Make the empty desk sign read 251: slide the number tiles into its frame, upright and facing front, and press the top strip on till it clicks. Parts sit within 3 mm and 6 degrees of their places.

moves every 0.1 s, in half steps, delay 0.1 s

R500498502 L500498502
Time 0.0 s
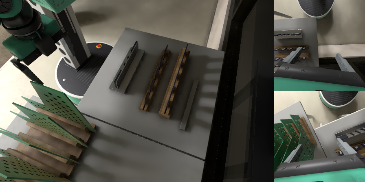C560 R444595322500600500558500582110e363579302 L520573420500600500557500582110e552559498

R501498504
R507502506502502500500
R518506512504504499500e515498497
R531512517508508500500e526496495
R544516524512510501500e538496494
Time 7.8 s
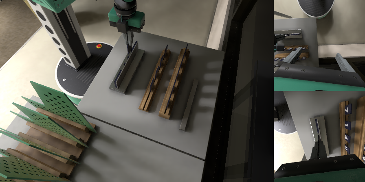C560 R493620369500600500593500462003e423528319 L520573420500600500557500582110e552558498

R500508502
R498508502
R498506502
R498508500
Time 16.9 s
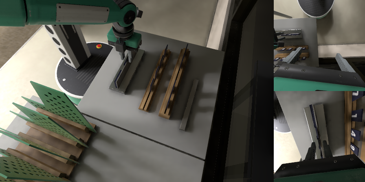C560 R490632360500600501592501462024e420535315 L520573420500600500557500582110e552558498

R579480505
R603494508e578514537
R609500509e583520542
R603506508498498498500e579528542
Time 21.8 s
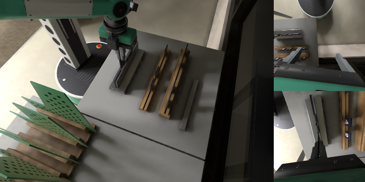C560 R486621352500600500592500461003e409532312 L520573420500600500557500582110e552559498

R500508502
R500508502
hold
R498502502
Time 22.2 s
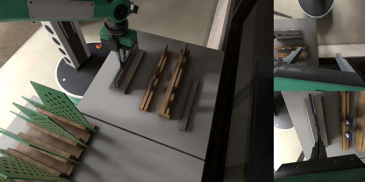C560 R486623351500600500592500461003e410533312 L520573420500600500557500582110e552559498

hold
hold
hold
R500516502
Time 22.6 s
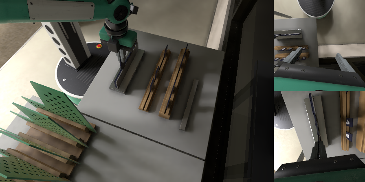C560 R486623351500600500592500461003e409533312 L520573420500600500557500582110e552559498

R500532502
R500540502
R500538502
R500528502
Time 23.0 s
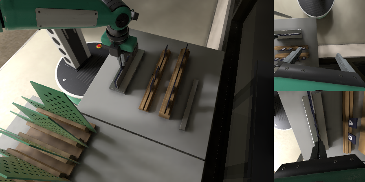C560 R486631351500600500592500461003e412537311 L520573420500600500557500582110e552559498

R500518502500500498521
R500508502
hold
hold
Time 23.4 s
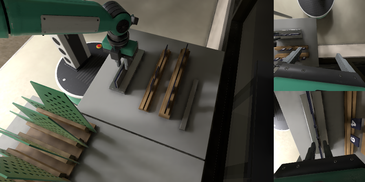C560 R487634351500600500592500461024e413538311 L520573420500600500557500582110e552559498

R500496502
R498480502e499488504
R502462498500500500509
R524448493
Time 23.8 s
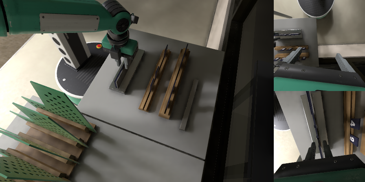C560 R487630351501600500592500461027e412536311 L520573420500600500557500582110e552558498

R550450484
R577466474
R591486466e563510522
R597498466
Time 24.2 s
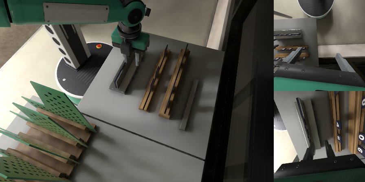C560 R498623347500600501592500461033e416535313 L520573420500600500557500582110e552558498

R599498466
R597500466
R597498466498502500500
R597498466
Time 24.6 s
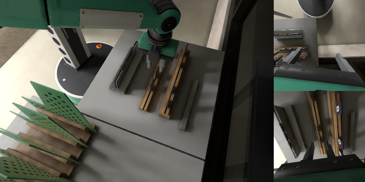C560 R522623339499600500592501461033e434541320 L520573420500600500557500582110e552558498

R599498466e582538548
R597502466e584540557
R597506466
R591526466
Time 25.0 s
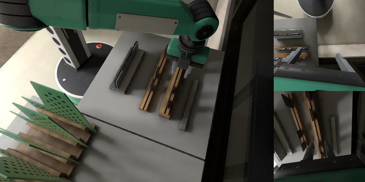C560 R540623332499600500592501460033e446547328 L520573420500600500557500582110e552558498

R578550472
R549570482
R524576491
R506562493
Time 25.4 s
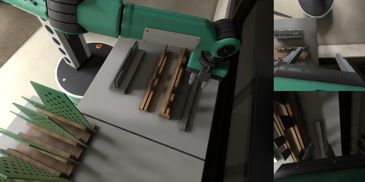C560 R554634328499600500592501460033e462561341 L521574420499600500557500582110e552558498

R498542498
R496518499
R498506502
hold
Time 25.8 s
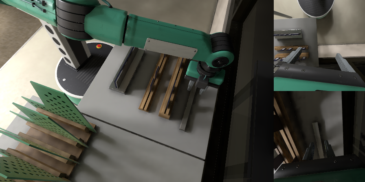C560 R554642327499600500592500460033e464568343 L520573420500600500557500582110e552558498

hold
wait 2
R496496501
R494496501
hold
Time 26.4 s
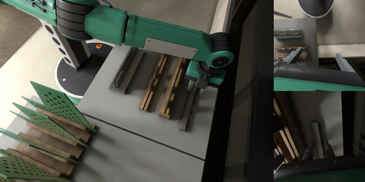C560 R554642327500600500592500460033e464568343 L520573420499600500557500582110e552558498

hold
hold
R492510498502502500500
R489524496
R491530496
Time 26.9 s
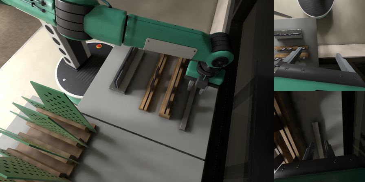C560 R554644327499600500592501460033e463569342 L520573420499600500557501582110e552558498

R492526498500500498500
R496520501
R496514499
hold
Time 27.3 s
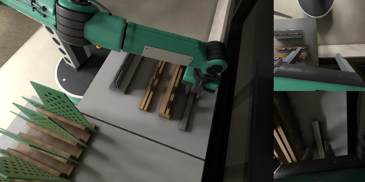C560 R553649326500600501591500460033e463571342 L520573420499600500557500582110e552558498

R496500501
R496498501500500500467
hold
hold
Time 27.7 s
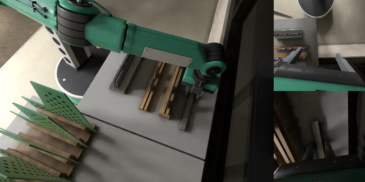C560 R553650326500600501591500460019e463572342 L520573420499600500557500582110e552558498

hold
R498494502
R498476502
R496452501
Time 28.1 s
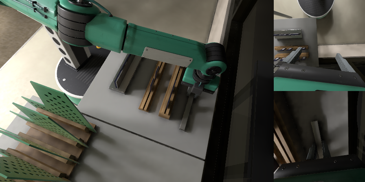C560 R553650326500600501591500460017e463572342 L520574420499600500557500582110e552558498

R496420501
R493402503
R476398517
R454412533e459418464
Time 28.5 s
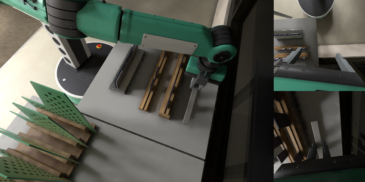C560 R551631328500600500591500459017e459560338 L520574420499600500557501582110e552558498

R432444551e444424455
R415476563500498502500
R405496572
R405498572 L498498500
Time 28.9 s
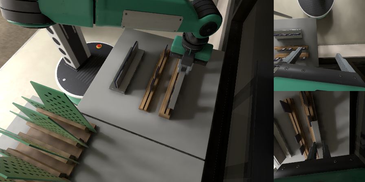C560 R538624338500600500592499460017e449547330 L520573420499600500557501582110e552559498

R406500574
R406500574
R404500574e459468483
R407500570502498500500e464468488
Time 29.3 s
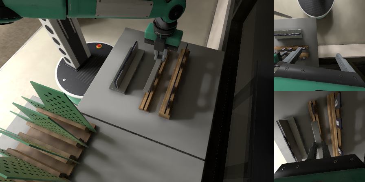C560 R520624353500600500592499461017e437539323 L520573420499600500557501582110e552559498

R410508567
R418518556
R436522539500500502500
R460520522
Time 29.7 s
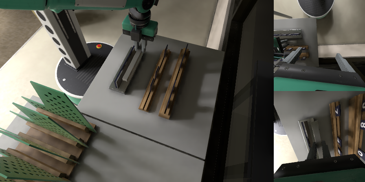C560 R502626365501600500592500461017e430533321 L520573420499600500557500582110e552558498

R479512510
hold
R498500502
hold
hold
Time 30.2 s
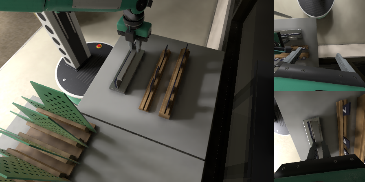C560 R499628367500600500592500461017e429534320 L520573420499600500557500582110e552558498

hold
hold
R500500502
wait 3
R487498505
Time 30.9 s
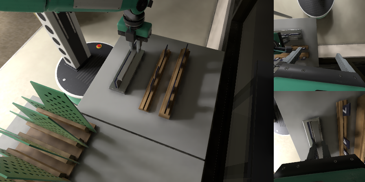C560 R499629367500600500592500461017e429534320 L520573420500600500557500582110e552558498

R476500509
R473504511
R478508508500498500500e500498502
R487512505
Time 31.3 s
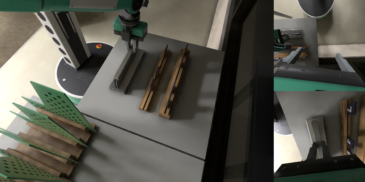C560 R495629369500600500592500461017e428533319 L520573420500600500557500582110e552558498

R493512503
R498512502
R498510500
R498510502
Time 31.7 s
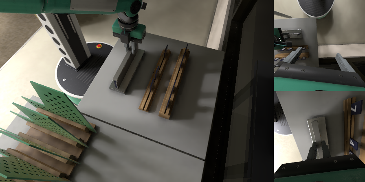C560 R494633369500600500593500462017e428534319 L520573420499600500557500582110e552558498

R498508502
R498508502
R498508500
hold
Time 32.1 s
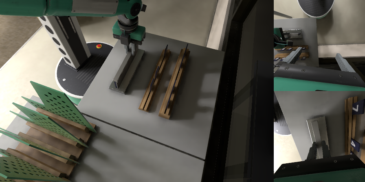C560 R494634370500600500593500462017e429535319 L520573420500600500557500582110e552558498

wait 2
R500500500
R500496500
R500494500
hold
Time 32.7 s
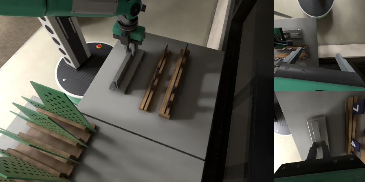C560 R494634370500600501593500462017e429535319 L520573420499600500557500582110e552559498

hold
R498498502
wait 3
R498498502500500500528
hold
hold
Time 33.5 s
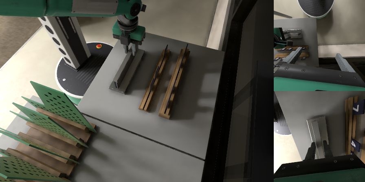C560 R494634370500600501593500462045e428535319 L520573420500600500557500582110e552558498

hold
R500490500
R500470500498500500500
R494444499
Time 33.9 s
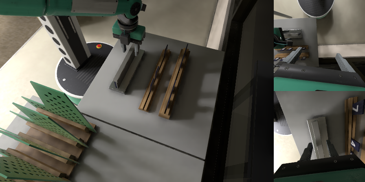C560 R494633370500600501593500462045e428535319 L520573420499600500557500582110e552558498

R476422497
R454416496e442460492
R431428495e429462487
R427448497e430474485
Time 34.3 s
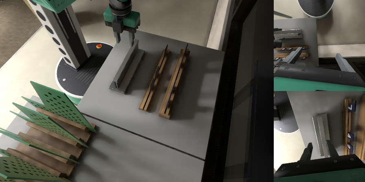C560 R488618369501600500593499462045e420528318 L520573420499600500557500582110e552558498

R440464495
R464478498
hold
R496498501
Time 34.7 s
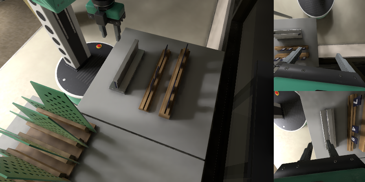C560 R477611368501600500593499462045e407523316 L520573420500600500557500582110e552559498

hold
hold
hold
hold
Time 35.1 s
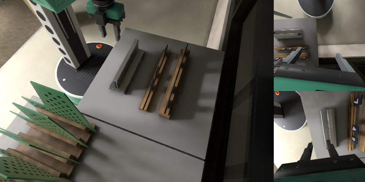C560 R477611368500600500593500462045e407523316 L520573420500600500557500582110e552559498

hold
hold
R498498502
hold
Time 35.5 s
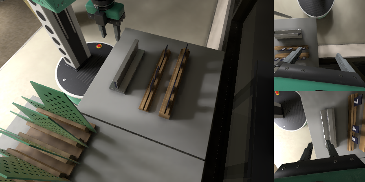C560 R477611368500600500593500462045e407523316 L520573420500600500557500582110e552559498

hold
hold
hold
hold
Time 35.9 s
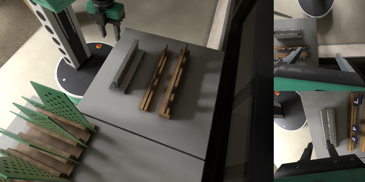C560 R477611368500600500593500462045e407523316 L520573420500600500557500582110e552559498

done
